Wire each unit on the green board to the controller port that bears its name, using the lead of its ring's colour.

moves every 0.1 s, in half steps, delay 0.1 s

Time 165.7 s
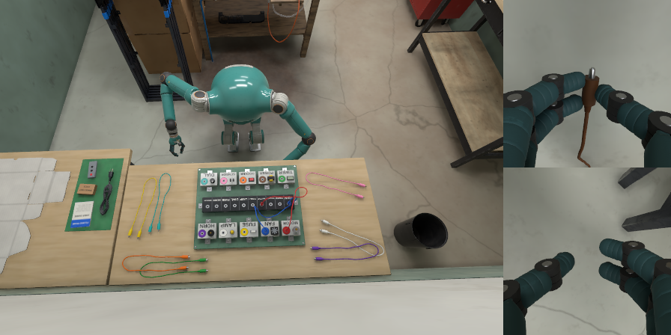C568 R359895439502589455428470437021t500480646i512519647m488518646e354809533 L545964414500600500541500591008t500515646i512491647m488490647e589854449

R500460500e496472506 L499458498498500501500e494462513
R499460498e496474506 L499458498e494462513
R500462500e497474505 L499462498i500514493e490462509
R500462500e497472505 L500462500e490462509
R500460500e497472505 L500460500e490460509
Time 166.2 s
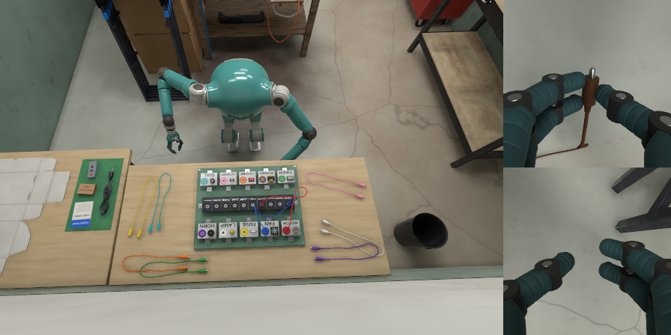C568 R360881439502589455428470437021t500480646i512519647m488518646e353801535 L545950414500600499541501591008t500515646i512491646m488490647e587843452

R500458500499500498500e497470505 L499458498e490458509
R499458498e497470503 L499458498e490460509
R500460500e497472503 L500460500e490460509
R500460500e497470503 L501458502e492460509
R500460500e497470503 L500460500e492460509
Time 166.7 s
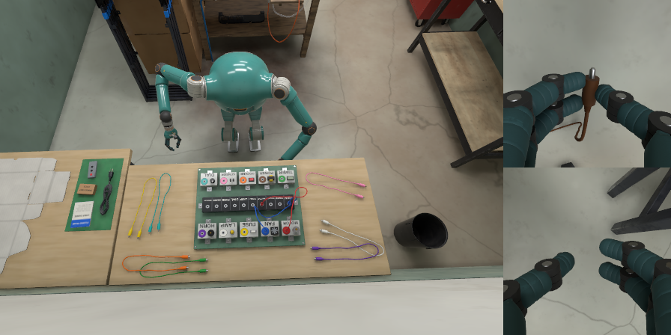C568 R360870439503589455428470437021t500480646i512519647m488518646e352793536 L545938413500600499541501591008t500515646i512491646m488490647e585832455

R500462500e497472503 L500462500e492462507
R500462500e499472503 L499462498e492462507
R500462500e498472501 L500462500e492464509
R500462500e496470501 L500462500e492464509
R500460500e496470501 L501460502e496462508
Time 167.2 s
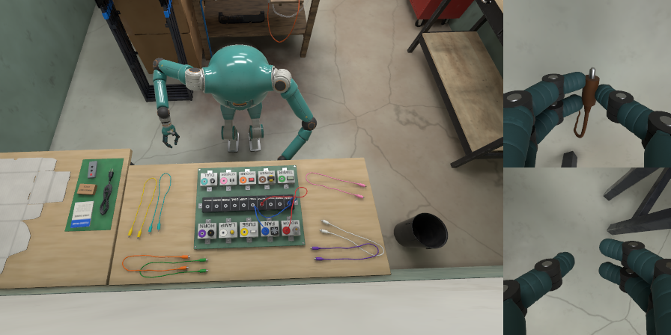C568 R360859439503589455428470437021t500480646i512519647m488518646e351785537 L545927413500600499541501591008t500515646i512491646m488490647e583821457

R500462500e498472501 L500462500e494464506
R500462500e498470501 L498462501e494464506
R499460498e498470501 L500460500e496462506
R500462500e498470501 L502460499e496462506
R502460499e498468501 L500460500e496462506
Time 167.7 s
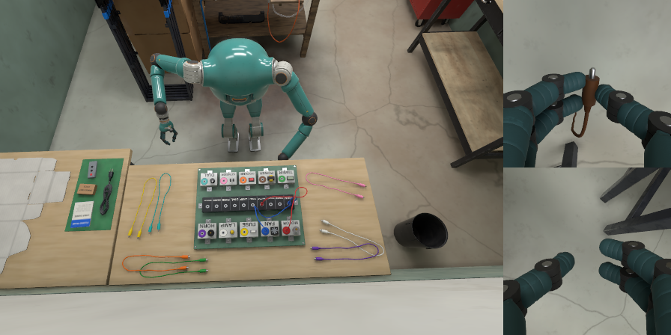C568 R359848439503589455428470437021t500480646i512519647m488518646e351776537 L545916413500600499541501591008t500515646i512491646m488490647e581811459

R500460500e498468501 L500460500e496462506
R500460500e499470503 L500460500e496464506
R500458500e499468503 L500456500e498462507
R500456500e499468503 L500456500e497462505
R500460500e500470500 L499462498t500485494i500515493e495464504
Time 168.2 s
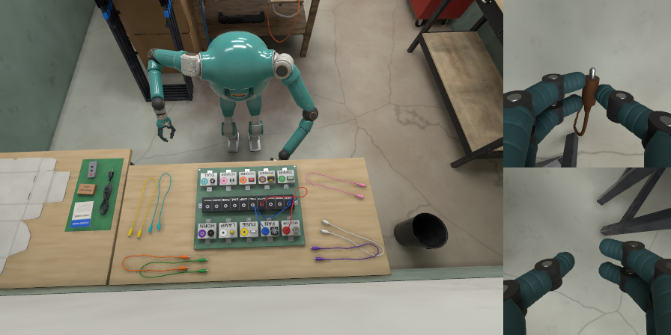C568 R359838438503589455428470437021t500480646i512519647m488518646e350767538 L545906413500600499541501591008t500515646i512491646m488490647e581800460

R500462500e500470500 L499462498e495464504
R500462500e500470500 L500460500e496464506
R500458500e498468501 L500458500e496462508
R499456498e498468501 L499456498e496460506
R500458500e500470500 L500458500e494460506
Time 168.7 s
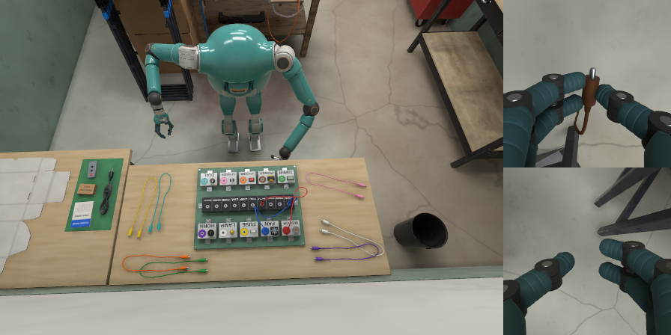C568 R359825438503589455428470437021t500480646i512519647m488518646e350759538 L545894413500600499540501591008t500515646i512491646m488490647e579790462

R500460500e501470502 L500458500e494460506
R500460500e501470502 L500458500e492460507
R500460500e501470502 L500460500e490460508
R500460500e501470502 L500460500e488460508
R500466500e501474502 L498464501e484462509
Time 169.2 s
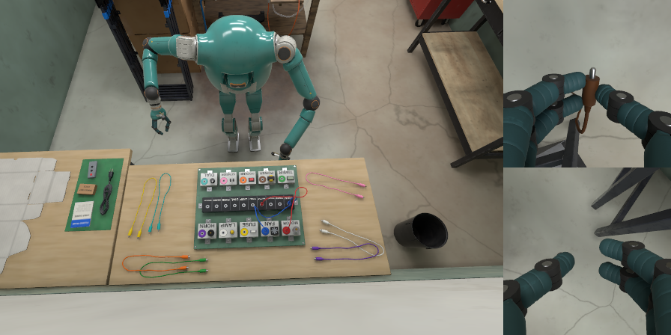C568 R360813438503589454428470437021t500480646i512519647m488518646e350750539 L546882413500600499541501591008t500515646i512491646m488490647e577779464

R500470500e503478501 L499472503e478464509
R501478502e504482501 L501478502e478470509
R501486502e503490501 L499486504e484482508
R501492502502500499500e502496499 L498494507e492494507
R501496502 L499498504502500499500e497500505
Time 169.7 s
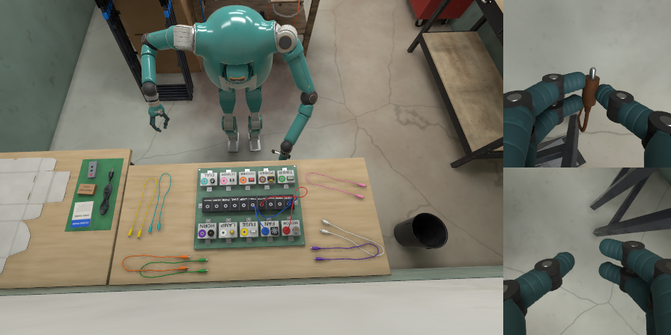C568 R359806439503589455428470437021t500480646i512519647m488518646e351745539 L545875414500600500540500591008t500515646i512491646m488490647e572771466

Le499502503
hold
hold
hold
L501498497
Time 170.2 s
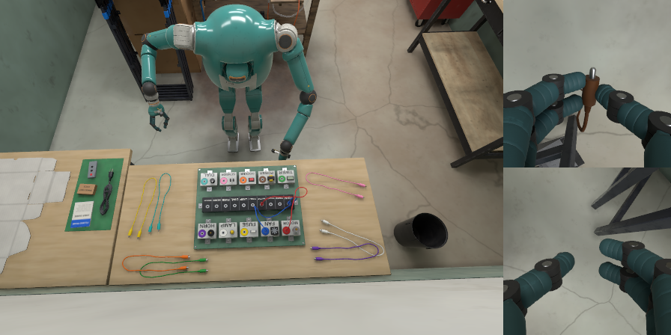C568 R360806439503589455428471437021t500480646i512519647m488518646e351745539 L545875415500600501540499591008t500515646i512491646m488490647e571771467

hold
hold
hold
R500494500 L500494500498502501500
R503474497 L500472500498514501500
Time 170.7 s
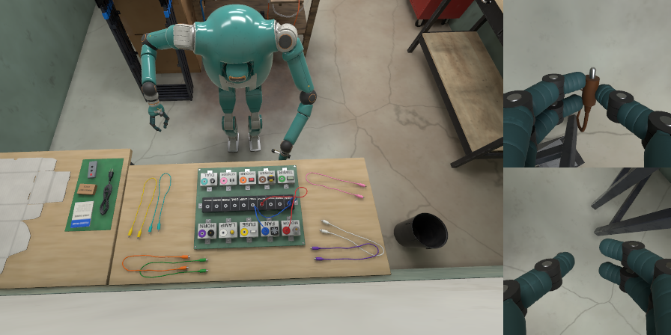C568 R360806439503589455428471437021t500480646i512519647m488518646e351745539 L545875415500600501540499591008t500515646i512491646m488490647e571771467

R506448492 L503448501499526498500
R509428489 L504424499499538496500
R510418486 L504410501496548495500
R510414486 L505402503496552495500
R512412485 L503398503498552494500
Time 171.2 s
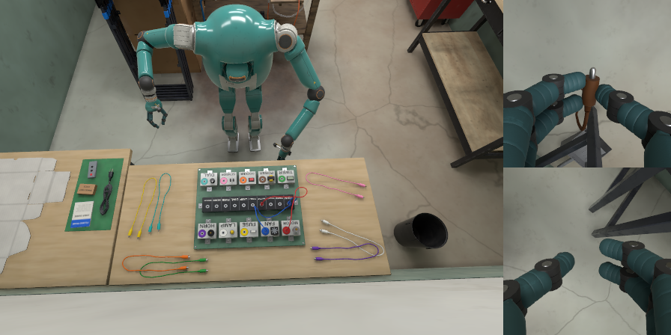C568 R361791437503589455428471437021t500480646i512519647m488518646e347739537 L546859415502600498564500577008t500515646i512491646m488490647e582763467

R512414485 L503398501499552496500
R510414486 L503400501497552497500
R510414486 L505400503497552497500
R512414485 L505398503498554494500
R512414485 L504398501498554494500e532426487
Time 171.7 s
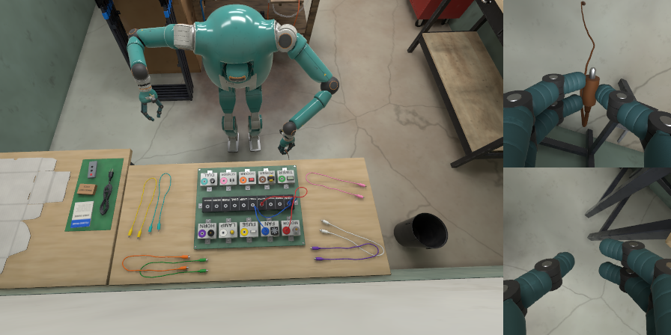C568 R365767433503589455428471437021t500480646i512519647m488518646e340731529 L547831415504600493593499536008t500515646i512491646m488490647e596747466

R510414486 L503398501499552496500
R510414486 L503400503497552497500
R510414486 L505400503497552497500i500516492m500511496
R510414486 L504398501498552494500
R512416485 L504398501496552495500
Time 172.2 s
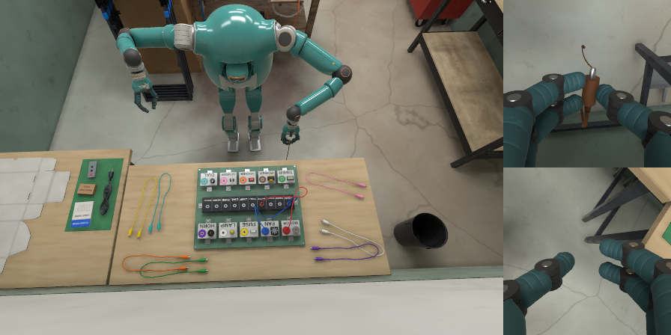C568 R368743430503589455428471437021t500480646i512519647m488518646e335721517 L548803416504599487599494486008t500515646i512491646m488490647e604727465

R510426486 L504398501496550495500
R507440489 L504396501496550493500
R504466494 L503394501491546492500
L502394499489542491500
L504396499486538490500
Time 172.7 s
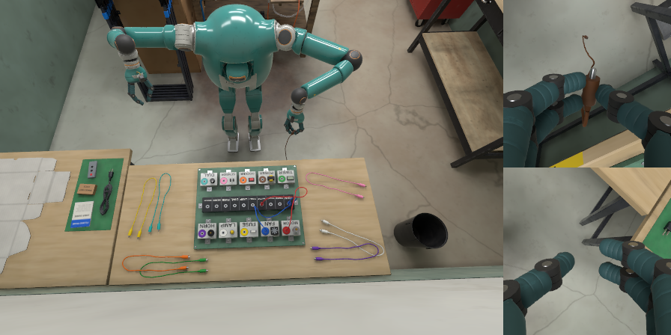C568 R370726427503590456428471437021t500480646i512519647m488518646e333711507 L549774415503598480580486442008t500515646i512491646m488490647e608708469

L503396497484534489500
L503396497480530485500
L505396496479526486500
L505396496477526487500
L503398497477526487500
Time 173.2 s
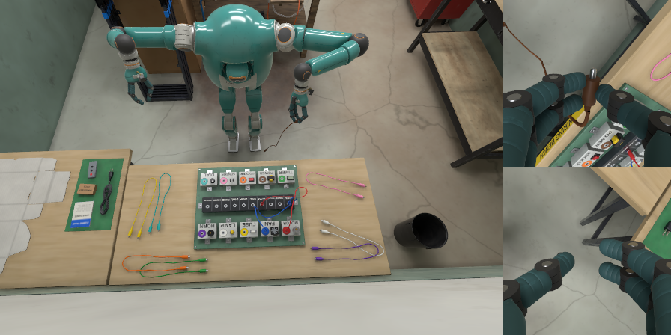C568 R370726427503589455428471437021t500480646i512519647m488518646e333711507 L550745414506592463556466425008t500515646i512492646m488490647e609693475

L503396497477524487500
L504396494477524487500
L504396494477524487500
L504398494477524487500
L504398494475522487500
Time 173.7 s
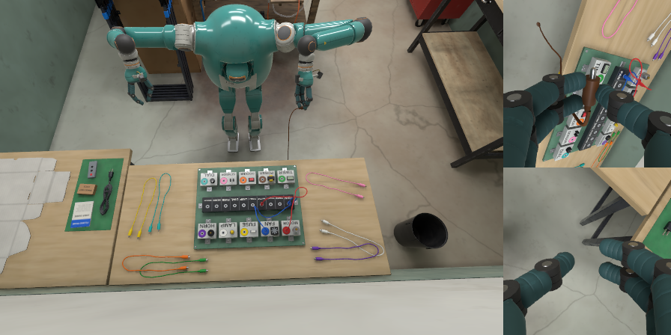C568 R370726427503589455428471437021t500480646i512519647m488518646e333711507 L551716413507581441531442424008t500515646i512492646m488490647e610682485

L503396495473518488500
L502396493473514490500
L503398491472510492500
L503400489470506493500e496492495
L501398489468504494500
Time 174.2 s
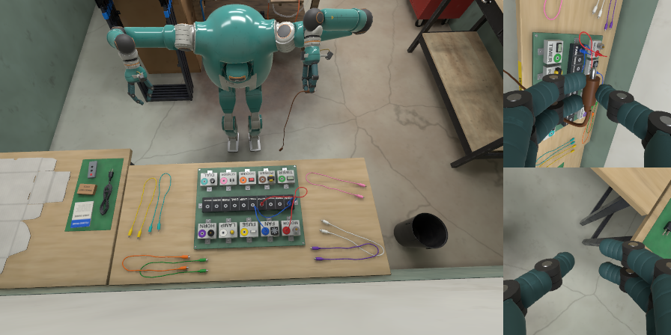C568 R370726427503589455428471437021t500480646i512519647m488518646e333711507 L552687410504563423512423438008t500515646i512492646m488490647e609678490

L500398487469502495500
L500400487469502495500
L500398487467502496500
L500398487467500496500
L500398487467500496500
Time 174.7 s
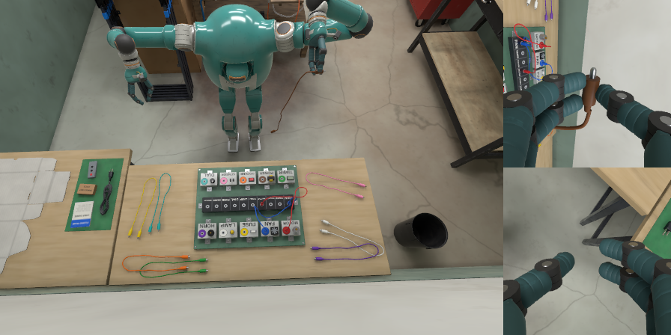C568 R370726427503589455428471437021t500480646i512519647m488518646e333711507 L552658407505538408506407463008t500515646i512492646m488490647e607677482

L500398487467502494500
L502402487469502495500
L500408487472500497500
L499420490473500496500
L499440492480500496500
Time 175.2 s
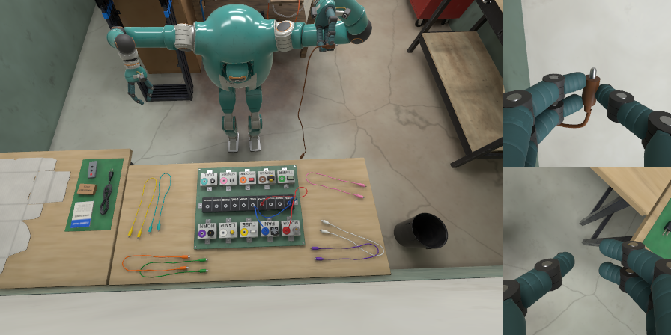C568 R370726427503589455428471437021t500480646i512519647m488518646e333711507 L553630403505510401502400491008t500515646i512492646m488490647e603675472

L501468496489500499500
hold
hold
hold
hold
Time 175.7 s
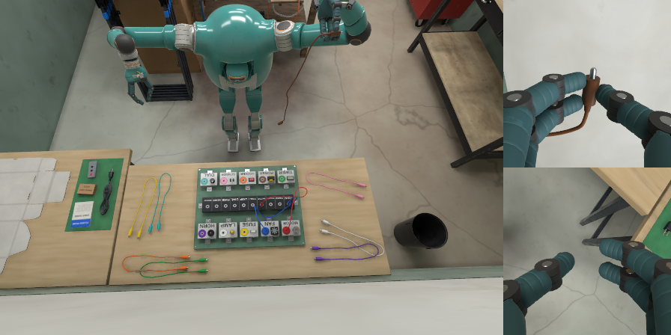C568 R370726427503589455428471437021t500480646i512519647m488518646e333711507 L553621402505500400501400500008t500515646i512492646m488490647e601674469

hold
hold
hold
hold
hold
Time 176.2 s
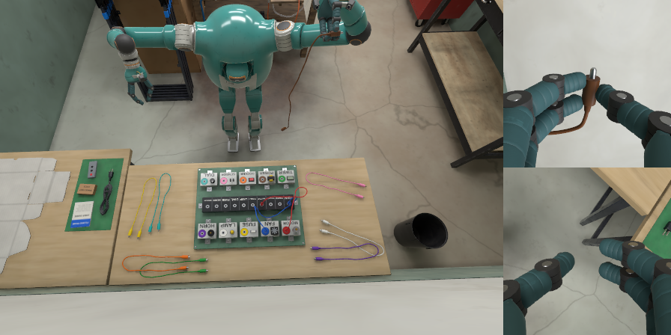C568 R370726427503589455428471437021t500480646i512519647m488518646e333711507 L553621402505500400501400500008t500515646i512492646m488490647e601674469

hold
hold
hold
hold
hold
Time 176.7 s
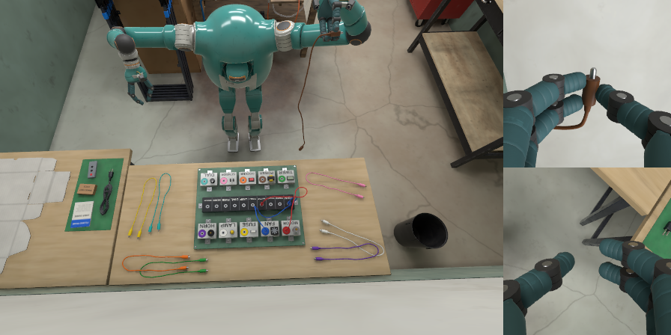C568 R370726427503589455428471437021t500480646i512519647m488518646e333711507 L553621402505500400501400500008t500515646i512492646m488490647e601674469

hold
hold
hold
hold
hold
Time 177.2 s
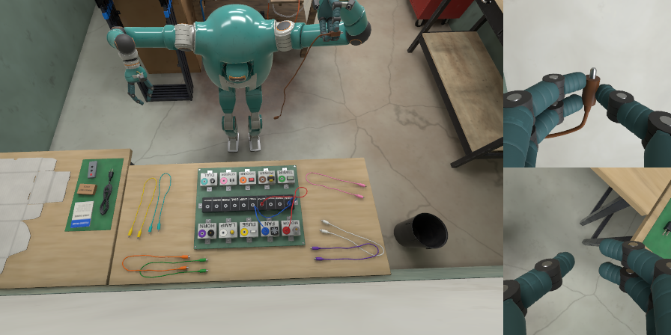C568 R370726427503589455428471437021t500480646i512519647m488518646e333711507 L553621402505500400501400500008t500515646i512492646m488490647e601674469

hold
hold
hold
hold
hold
